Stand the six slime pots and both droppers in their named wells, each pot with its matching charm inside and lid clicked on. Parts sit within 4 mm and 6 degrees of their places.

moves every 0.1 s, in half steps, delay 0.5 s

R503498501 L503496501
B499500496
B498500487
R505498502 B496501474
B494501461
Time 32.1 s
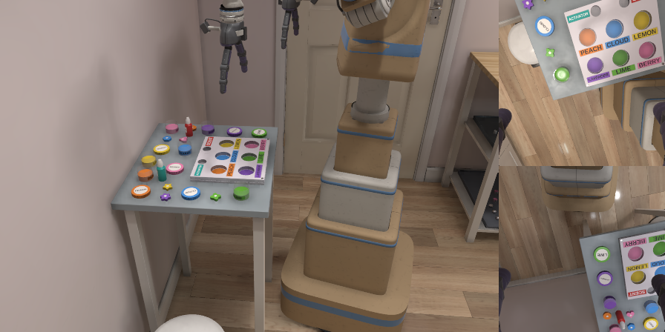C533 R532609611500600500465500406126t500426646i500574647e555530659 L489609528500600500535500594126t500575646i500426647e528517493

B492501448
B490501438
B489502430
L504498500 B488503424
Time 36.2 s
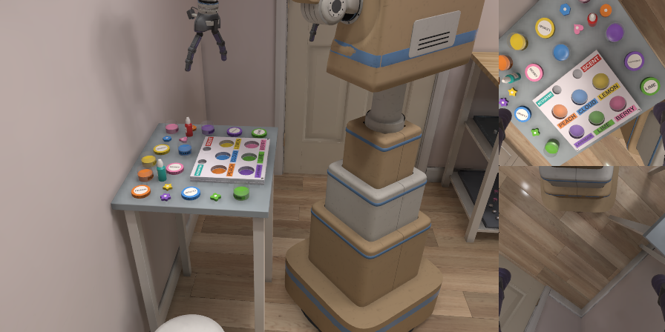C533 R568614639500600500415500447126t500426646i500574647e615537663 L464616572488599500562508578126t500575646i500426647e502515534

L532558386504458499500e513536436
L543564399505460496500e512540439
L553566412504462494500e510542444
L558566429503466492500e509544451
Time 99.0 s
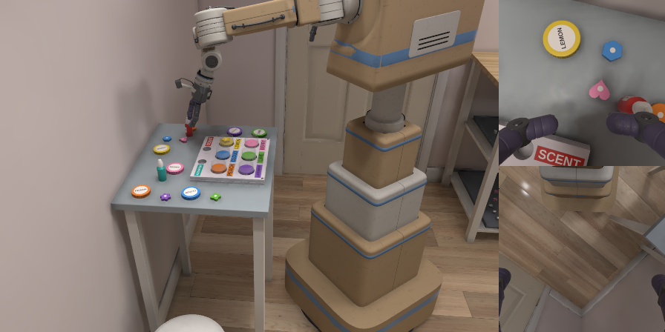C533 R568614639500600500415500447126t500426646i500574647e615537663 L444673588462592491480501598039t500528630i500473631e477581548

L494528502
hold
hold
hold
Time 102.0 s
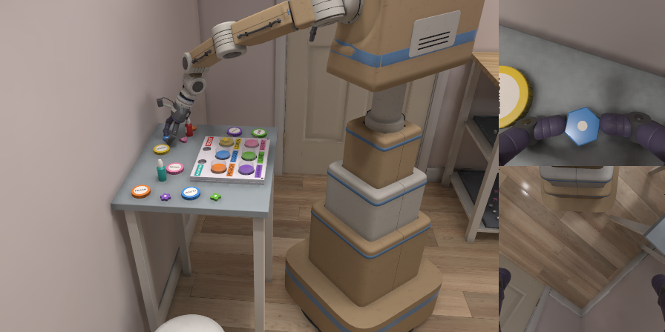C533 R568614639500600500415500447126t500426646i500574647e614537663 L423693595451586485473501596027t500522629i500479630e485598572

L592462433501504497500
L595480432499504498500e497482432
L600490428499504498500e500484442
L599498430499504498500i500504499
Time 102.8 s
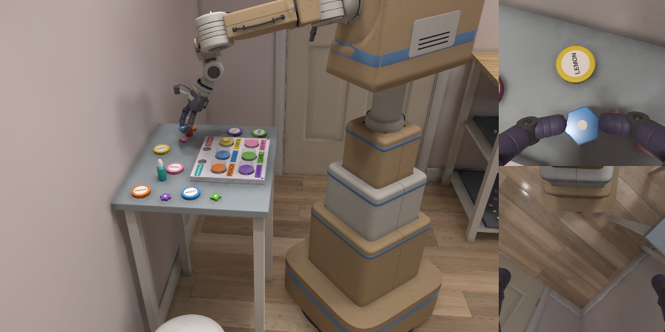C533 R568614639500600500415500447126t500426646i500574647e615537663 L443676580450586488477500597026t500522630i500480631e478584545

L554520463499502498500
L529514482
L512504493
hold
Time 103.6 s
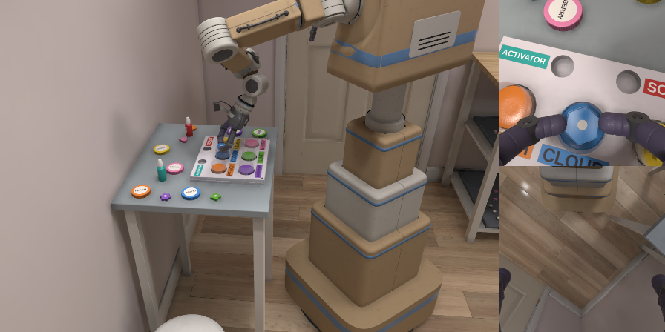C533 R568614639500600500415500447126t500426646i500574647e615537663 L474681558450586491482500598025t500522630i500480631e480586534

hold
hold
hold
hold
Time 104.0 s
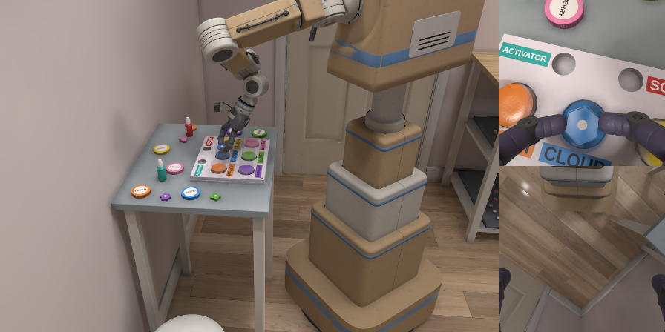C533 R568614639500600500415500447126t500426646i500574647e615537663 L474681558451586490482500598025t500522630i500480631e480586534

L503496503
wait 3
Lt500499499i500502499
L504494499t500499500i500501500
Lt500502500i500498500
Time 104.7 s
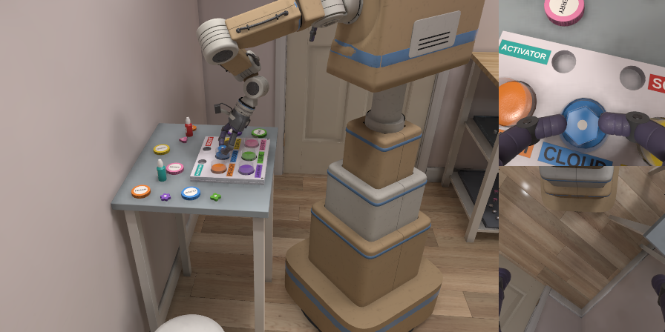C533 R568614639500600500415500447126t500426646i500574647e615537663 L475682558451586491482500598025t500522630i500480631e480587534

Lt500504500i500496500
Lt500506501i500494500
L503494501t500503500
L503480501501498497500
L497462508502496495500
L478444526504490490500
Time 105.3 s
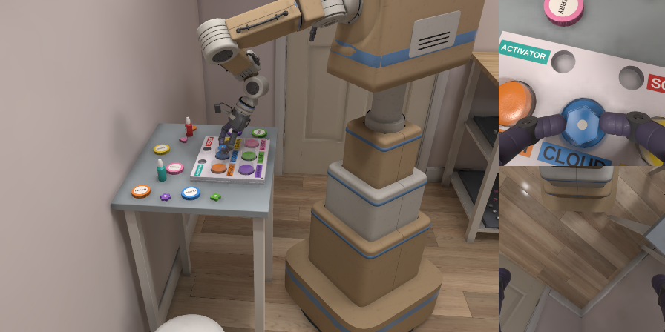C533 R568614639500600500415500447126t500426646i500574647e615537663 L475682558451586491482500598027t500522630i500479631e480587534

L456440546507486484500
L436452560505482481500
L428470568507482480500
L425484575507484480500
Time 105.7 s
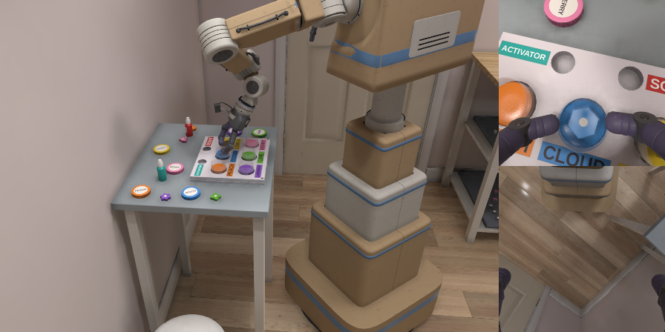C533 R568614639500600500415500447126t500426646i500574647e615537663 L474681558451587491481500598037t500527630i500474631e480586534

L426496573508484482500
L428510572508484482500e490506573
L432524568508484482500
L438546559508484482500
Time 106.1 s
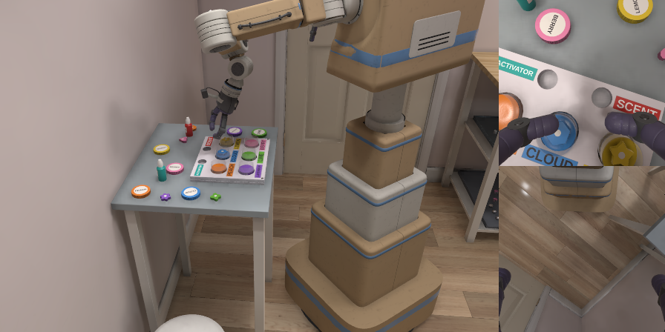C533 R568614639500600500415500447126t500426646i500574647e615537663 L466671566461592490472499596037t500527630i500473631e479579531

L453568545508484482500
L471568525507486486500e516542588
L489554511505490491500
L498528501
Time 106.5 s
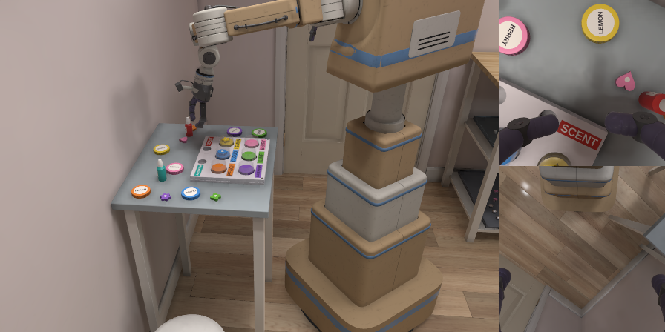C533 R568614639500600500415500447126t500426646i500574647e615537663 L451671581476597491461499592037t500527630i500473631e477579542

hold
hold
hold
hold
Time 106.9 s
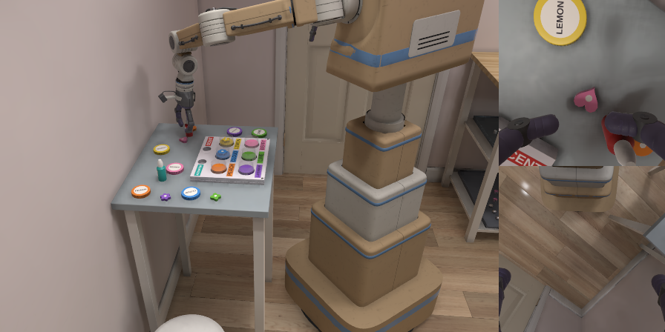C533 R568614639500600500415500447126t500426646i500574647e615537663 L440683592491599495451500587037t500527630i500473631e479586561

hold
L505498496500498500500
hold
hold
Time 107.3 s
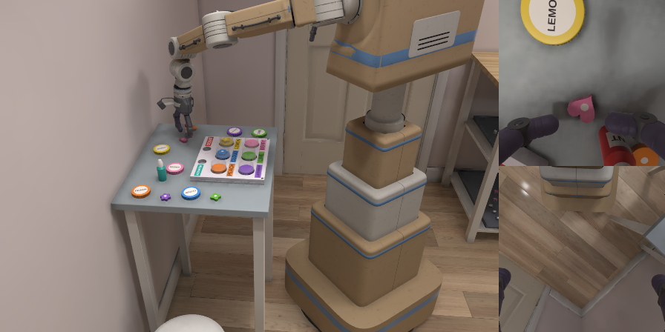C533 R568614639500600500415500447126t500426646i500574647e615537663 L440687592492600496449500586037t500527630i500473631e480588565

L506496498
hold
L506498498
L504512499
L504528499500502500500
L504528500
L506518498
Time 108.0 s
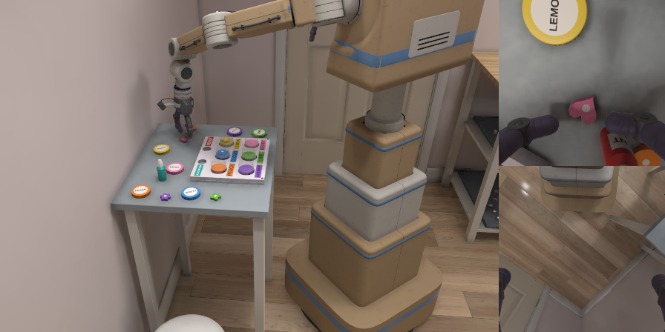C533 R568614639500600500415500447126t500426646i500574647e615537663 L440687592493600495448500586037t500527630i500473631e480588565

L504506499
hold
hold
L506498498
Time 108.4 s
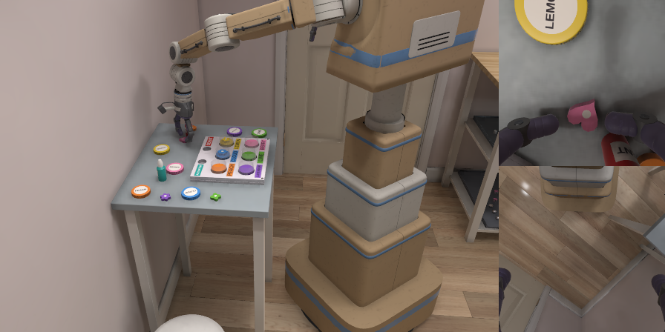C533 R568614639500600500415500447126t500426646i500574647e615537663 L440692592493600495449501586037t500527630i500473631e482592568

Lt500493500i500505500
hold
L506500498i500505500
Li500505500
hold
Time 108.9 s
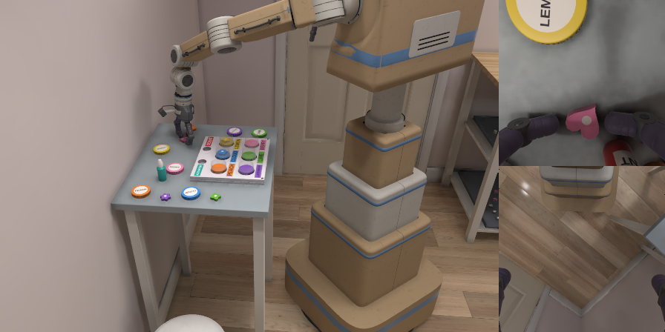C533 R568614639500600500415500447126t500426646i500574647e615537663 L440693592493600495449500586037t500527630i500473631e482593569

Lt500503500i500500501
Lt500502499i500502499
hold
Lt500498500i500503500
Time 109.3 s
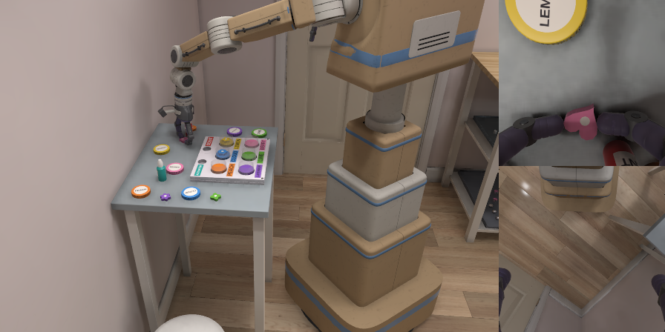C533 R568614639500600500415500447126t500426646i500574647e615537663 L439694592493600495449500586025t500520630i500479630e483593569

hold
hold
L506490498
L506482498
L506466498500502500500t500498499i500503499
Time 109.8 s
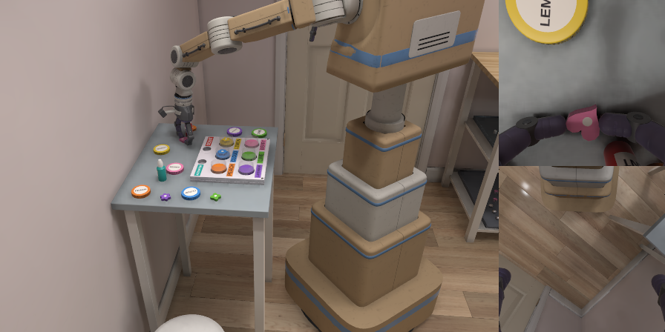C533 R568614639500600500415500447126t500426646i500574647e615537663 L440694592493600495449500586025t500522629i500480629e483593569

L507448497500504500500
L516420496500508500500t500498500
L530402490500512500500
L557410481500514500500
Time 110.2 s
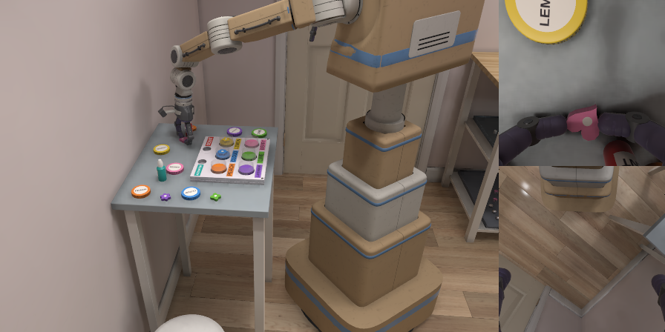C533 R568614639500600500415500447126t500426646i500574647e615537663 L440694592493600495449500586024t500521629i500481630e482593569

L584436473500514500500
L602464470500514500500
L610484469499514498500
L616498467499514498500
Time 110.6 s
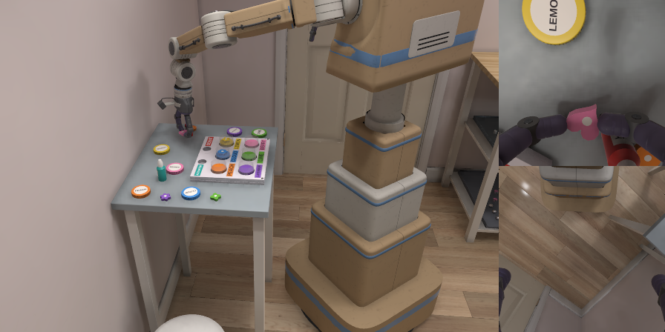C533 R568614639500600500415500447126t500426646i500574647e615537663 L441684592492600496452500588024t500521629i500481630e479586561

L616500467499514498500
L618504466499514498500
L613510466499514496500
L611520466499514496500
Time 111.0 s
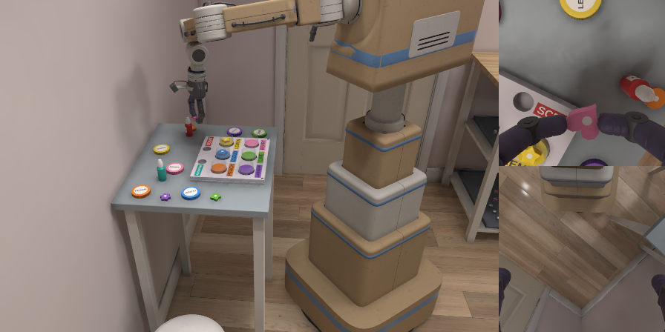C533 R568614639500600500415500447126t500426646i500574647e615537663 L455670587491600497461499592024t500521630i500481630e477578544

L607532470499514498500
L575540478499510498500e499524520
L547542488499508498500
L517526495
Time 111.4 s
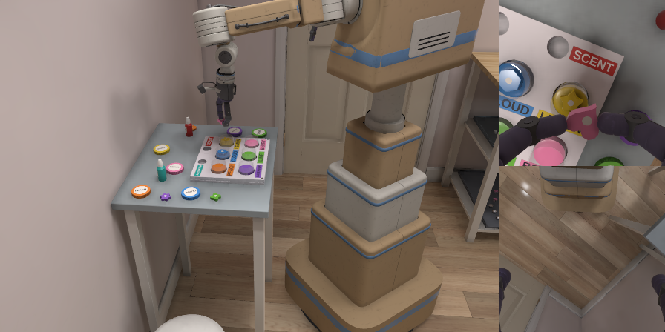C533 R568614639500600500415500447126t500426646i500574647e615537663 L478671581490599498471499596024t500521630i500481630e478578536

hold
L504498499
hold
hold
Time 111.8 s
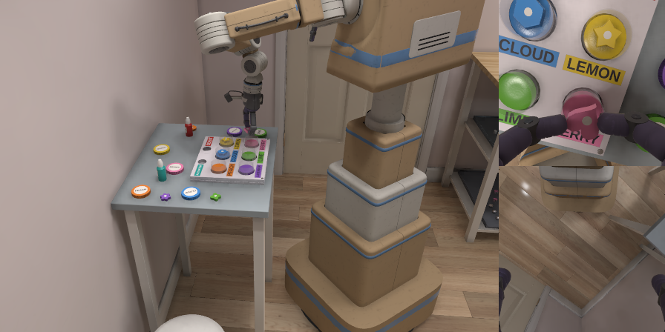C533 R568614639500600500415500447126t500426646i500574647e615537663 L498677575491600498479500598024t500521630i500481630e478583538

L503502501
L501508504502500499500
hold
L503500501
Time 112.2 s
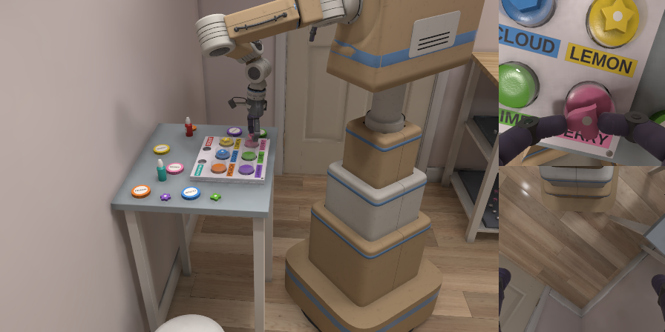C533 R568614639500600500415500447126t500426646i500574647e615537663 L500681574491600498481500598024t500521630i500481630e478585540

hold
hold
hold
hold
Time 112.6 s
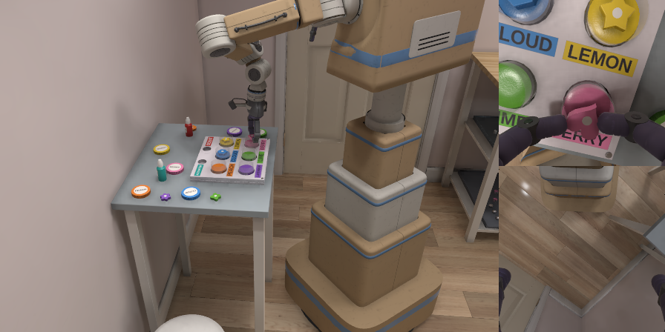C533 R568614639500600500415500447126t500426646i500574647e615537663 L500683575492600499481500598024t500521630i500481630e478585540

L500496500
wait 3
Li500502499
Lt500501500i500501500
Lt500502500i500498500
Lt500505500i500495500
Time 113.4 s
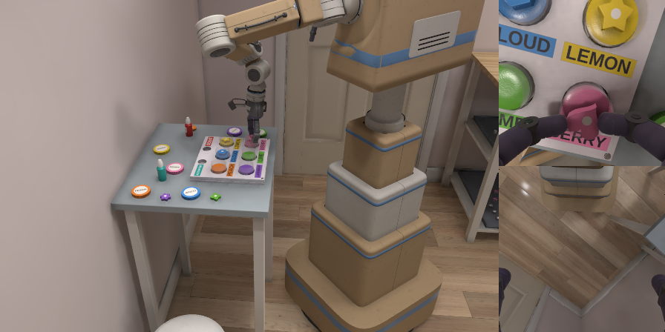C533 R568614639500600500415500447126t500426646i500574647e615537663 L500682575492600499481500598024t500521630i500481630e478585539

Lt500509501i500491500
L503492501t500506500
L495482504
L486474512499496503500
L458474530498492505500
L434476550499488507500
L421482560497486508500
